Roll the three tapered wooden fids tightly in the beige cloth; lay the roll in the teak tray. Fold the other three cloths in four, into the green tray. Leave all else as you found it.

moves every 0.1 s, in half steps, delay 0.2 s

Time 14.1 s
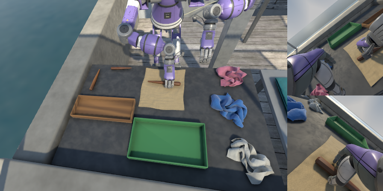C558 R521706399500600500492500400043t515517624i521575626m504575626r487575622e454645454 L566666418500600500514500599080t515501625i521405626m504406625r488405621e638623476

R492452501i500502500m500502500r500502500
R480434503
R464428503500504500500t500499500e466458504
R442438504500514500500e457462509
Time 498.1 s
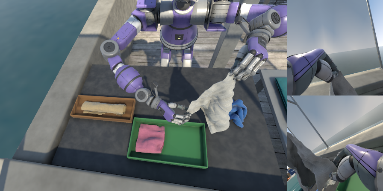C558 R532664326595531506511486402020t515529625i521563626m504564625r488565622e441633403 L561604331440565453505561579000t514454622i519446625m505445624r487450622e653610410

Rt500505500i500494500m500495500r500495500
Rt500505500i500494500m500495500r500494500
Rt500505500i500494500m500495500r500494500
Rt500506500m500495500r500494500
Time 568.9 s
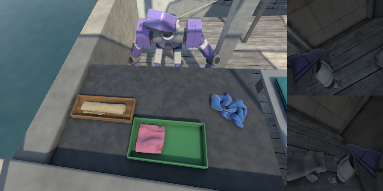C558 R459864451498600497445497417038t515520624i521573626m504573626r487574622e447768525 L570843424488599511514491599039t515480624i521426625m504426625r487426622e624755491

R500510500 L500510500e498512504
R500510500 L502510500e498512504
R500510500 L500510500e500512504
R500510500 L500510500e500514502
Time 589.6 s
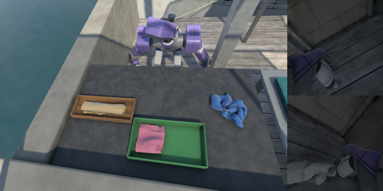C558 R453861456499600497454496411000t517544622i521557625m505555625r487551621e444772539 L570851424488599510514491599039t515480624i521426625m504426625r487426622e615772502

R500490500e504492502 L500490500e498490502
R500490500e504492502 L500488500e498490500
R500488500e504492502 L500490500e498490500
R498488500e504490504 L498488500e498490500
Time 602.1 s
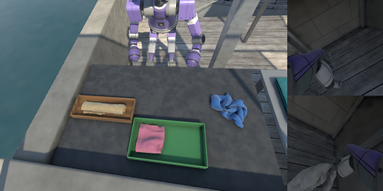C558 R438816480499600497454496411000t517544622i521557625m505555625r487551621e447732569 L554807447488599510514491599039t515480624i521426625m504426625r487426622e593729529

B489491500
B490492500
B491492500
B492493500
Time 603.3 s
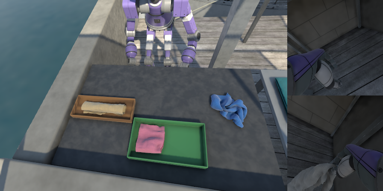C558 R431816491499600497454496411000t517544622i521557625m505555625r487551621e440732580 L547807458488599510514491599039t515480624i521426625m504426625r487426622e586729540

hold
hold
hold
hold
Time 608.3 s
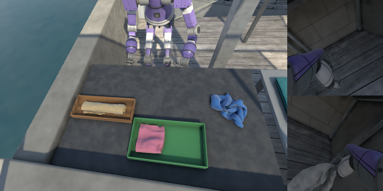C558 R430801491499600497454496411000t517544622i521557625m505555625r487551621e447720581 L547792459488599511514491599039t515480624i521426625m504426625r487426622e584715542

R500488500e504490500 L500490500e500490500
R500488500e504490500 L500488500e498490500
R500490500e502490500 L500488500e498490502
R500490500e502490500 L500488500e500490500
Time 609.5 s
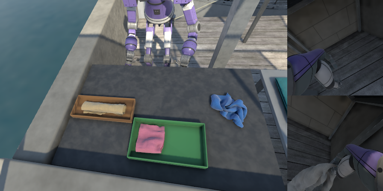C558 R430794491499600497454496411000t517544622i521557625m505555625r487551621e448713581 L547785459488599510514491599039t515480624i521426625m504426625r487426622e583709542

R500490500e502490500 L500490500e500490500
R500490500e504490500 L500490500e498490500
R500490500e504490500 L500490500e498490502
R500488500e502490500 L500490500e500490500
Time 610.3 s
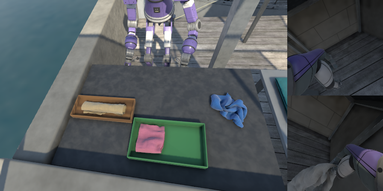C558 R430789491499600497454496411000t517544622i521557625m505555625r487551621e449709582 L547780459488599510514491599039t515480624i521426625m504426625r487426622e583704542

R500490500e502490500 L500490500e498490500
R500492500e502492500 L500490498e500492500
R500492500e502492500 L500490500e500492500
R500490500e502492500 L500490500e500492500
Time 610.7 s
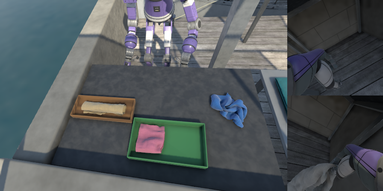C558 R430787491498600497454496411000t517544622i521557625m505555625r487551621e450707582 L547778459488599510514491599039t515480624i521426625m504426625r487426622e583702542

R500490500e502492500 L500490500e500492500
R500492500e502492500 L500492500e498492500
R500492500e502492500 L500492500e498492500
R500492500e502492500 L500492500e500492500
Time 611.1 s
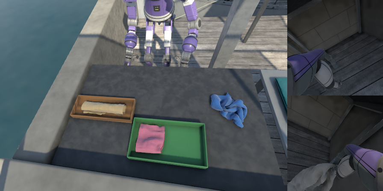C558 R430785491499600497454496411000t517544622i521557625m505555625r487551621e450705582 L547776459488599510514491599039t515480624i521426625m504426625r487426622e583701542

R500492500e502494500 L500492500e500492500
R500492500e502492500 L500492500e500492500
R500492500e502494500 L500494500e498494502
R500492500e502494500 L500494500e498494502
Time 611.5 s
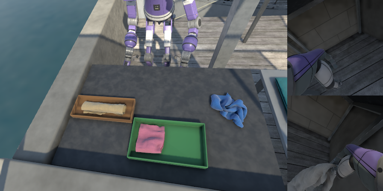C558 R430784491499600497454496411000t517544622i521557625m505555625r487551621e451704582 L547774458488599510514491599039t515480624i521426625m504426625r487426622e583699542

R500492500e502494500 L500494500e500494502
R500494500e502494500 L500494500e500494500
R500494500e502494500 L500494502e500494500
R500494500e502494500 L500494500e500494502
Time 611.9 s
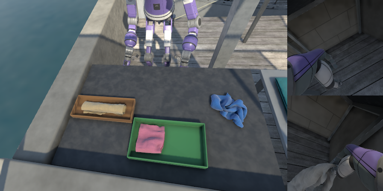C558 R430782491499600497454496411000t517544622i521557625m505555625r487551621e451702582 L547773458488599510514491599039t515480624i521426625m504426625r487426622e582697543

R500494500e502494500 L500494500e500494500
R500496500e502496500 L500494500e500496500
R500496500e502496500 Le500496500
R500496500e502496500 L500496500
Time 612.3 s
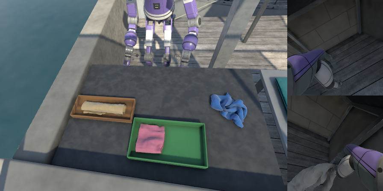C558 R430781491499600497454496411000t517544622i521557625m505555625r487551621e452701582 L547772459488599510514491599039t515480624i521426625m504426625r487426622e582696543

R500494500e502496500 L500496500
Re502496500 L500496500
R500496500 L500496500
R500496500 L500496500
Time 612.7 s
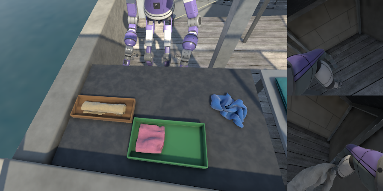C558 R430780491499600497454496411000t517544622i521557625m505555625r487551621e452700582 L547771459488599510514491599039t515480624i521426625m504426625r487426622e582695543

hold
R500498500 L500498500
R500498500 L500498500
R500498500e506496496 L500498500
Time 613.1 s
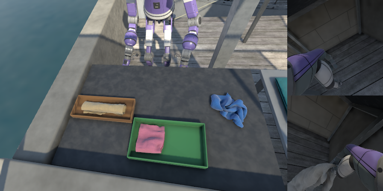C558 R430779491499600497454496411000t517544622i521557625m505555625r487551621e452700582 L547770459488599510514491599039t515480624i521426625m504426625r487426622e582695543

R500498500 L500498500
hold
hold
hold
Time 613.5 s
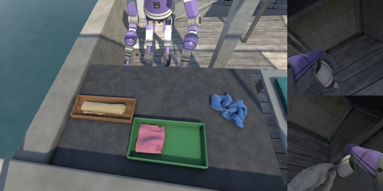C558 R430779491499600497454497411000t517544622i521557625m505555625r487551621e453699582 L547770459488599511514491599039t515480624i521426625m504426625r487426622e582694543

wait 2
R500476494500498500500e485496507 L500486502
R503452490500496500500e465492514 L498470506498500500500
R505430486500494500500e443490518 L497456508
R505418486500494500500e445490514 L495448510498500500500
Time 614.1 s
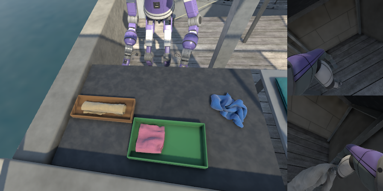C558 R430777491498600497454496411000t517544622i521557625m505555625r487551621e452699582 L547769459488599510514491599039t515480624i521426625m504426625r487426622e582694543

R507412484500492500500 L495442508498500502500
R507410482500492500500 L495440508498500502500
R507410482502492500500 L493440508498500502500
R507410482500492498500 L494440506496500500500
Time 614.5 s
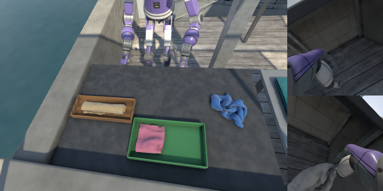C558 R432758487498600496459496409000t517544622i521557625m505555625r487551621e442697586 L546756461487599508514494599039t515480624i521426625m504426625r487426622e586693547

R507410482500492498500 L494438504496500500500
R507410482500492500500 L492434501496500502500
R507410482500492500500 L492432501
R507410484498492498500 L492430501498500502500
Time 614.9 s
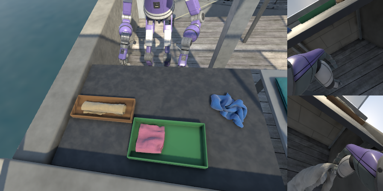C558 R433739484499600497464496407000t517544622i521557625m505555625r487551621e437696584 L544743462487599505514496599039t515480624i521426625m504426625r487426622e589692550

R509412485498492498500 L492428499496500502500
R511410485498492498500 L492424497494500502500
R511412485498494498500 L490426497496500504500
R509412485498492496500 L490426497496502504500
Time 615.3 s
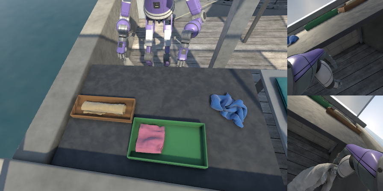C558 R435719480500600495470495405000t517544622i521557625m505555625r487551621e432696578 L542727462486599502514500599039t515480624i521426625m504426625r487426622e591690549

R511410485496492496500 L490424495496502504500
R511412487496492496500 L490428495496500502500
R513410485496494496500 L490430495494500504500
R513412485498494496500 L490438493494500504500
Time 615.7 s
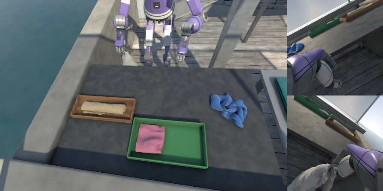C558 R438700477503600493475494403000t517544622i521557625m505555625r487551621e428695567 L540711461484599499515504599039t515480624i521426625m504426625r487426622e593689545

R513412485498494496500 L489444491494500504500
R513412485498494494500e484470415 L489448489494500506500
R515410483496494494500e462452417 L489450483493500508500
R515412485496494494500e443436426 L487452479495502508500
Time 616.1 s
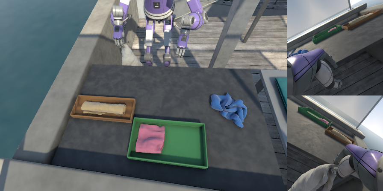C558 R440681474506599491479493402000t517544622i521557625m505555625r487551621e426692550 L538698459481598494515509599039t515480624i521426625m504426625r487426622e592688539

R515410485499496492500e441426430 L486454473493502508500
R515412485499496492500e446420438 L486458471493502510500
R515412483497496492500e450416444 L488458467493502512500
R517414481497496490500e459418449 L488460465493500512500
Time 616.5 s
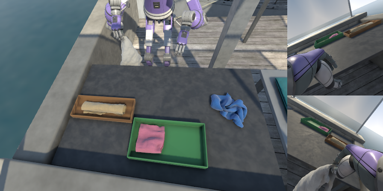C558 R444662471511599489483492402000t517544622i521557625m505555625r487551621e416679534 L535688454475596490515514598039t515480624i521426625m504426625r487426622e591687532

R518412479495496490500e465414455 L488462465493500512500
R520412477493496489500e464412465 L486464465493502512500t500501500i500499500m500499500r500499500
R520416475491496489500e466416478 L488466465491502511500
R522416473485496489500e469418486 L489468461491502513500t500502500m500498500r500498500
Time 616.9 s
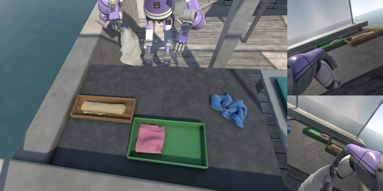C558 R448643466517598487485489402000t516544622i521557625m505555625r487551621e406661523 L532679447467593486514520597039t515480624i521426625m504426625r487426622e588686525

R522418471481496489500e472426494 L489470459493504514500i500499500m500499500
R522424467477496488500e478438498 L489472459493504516500t500502500i500498500m500498500r500498500
R521426459473496486500e492460493 L489474459493504516500
R519430453471496486500 L491480459493504516500t500502500i500498500m500498500r500498500
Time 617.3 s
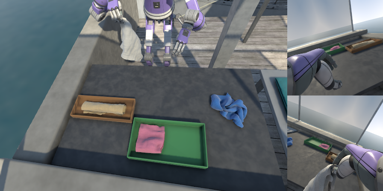C558 R452628461524595479486482403000t516544622i521557625m505555625r487551621e400643519 L529673440459590482514525596042t515482624i521425625m504424625r487424622e585685519

R518436441471496486500 L495482460493504518500
R513448433471494488500 L497486464493504518500t500502500i500498500m500498500r500498500
R509460426473494488500 L496490470493504514500
R505468424475494488500 L498494474493504512500t501502500r500498500
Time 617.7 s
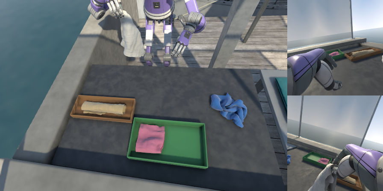C558 R457611448535585460487462409000t516544622i521557625m505555625r487551621e401637515 L527668430447582480514532594046t515484624i521423625m504422625r487422622e581684515

R503478436481494491500 L499496480495504510500i500499500m500499500r500499500
R501488456486496495500 L501498488497502508500
R501494480492500497500 L500498494
hold
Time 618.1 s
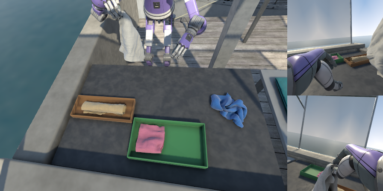C558 R458604433542575449488449415000t516544622i521557625m505555625r487551621e406640511 L526666425440577478514537592049t515485624i521421625m504421625r487420622e580684513

hold
hold
hold
hold
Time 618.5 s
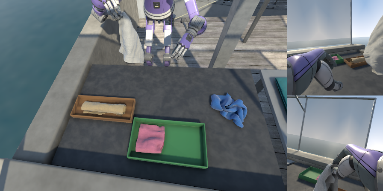C558 R458604432542573447487447416000t516544622i521557625m505555625r487551621e407640511 L526666424439576478513537592050t515486624i521421625m504421625r487420622e580684513

hold
hold
hold
hold
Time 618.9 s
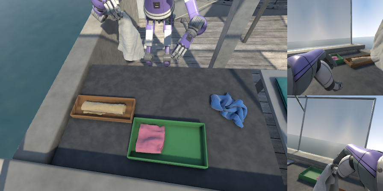C558 R458604432542573447487447416000t516544622i521557625m505555625r487551621e406640511 L526666424439576478513537592050t515486624i521421625m504421625r487420622e580684513

hold
hold
hold
hold
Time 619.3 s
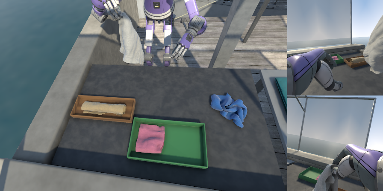C558 R458604432542573447487447416000t516544622i521557625m505555625r487551621e406641511 L526666424439576478513537592050t515486624i521421625m504421625r487420622e580684513

hold
hold
hold
hold
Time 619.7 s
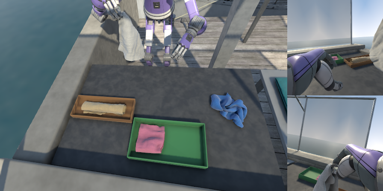C558 R458604432542574447487447416000t516544622i521557625m505555625r487551621e406641511 L526666424439576478513537592050t515486624i521421625m504421625r487420622e580684513

hold
hold
hold
hold
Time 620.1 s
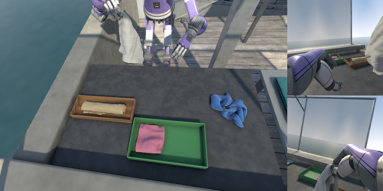C558 R458604432542573447487447416000t516544622i521557625m505555625r487551621e406640511 L526666424439576478513537592050t515486624i521421625m504421625r487420622e580684513

hold
hold
hold
hold
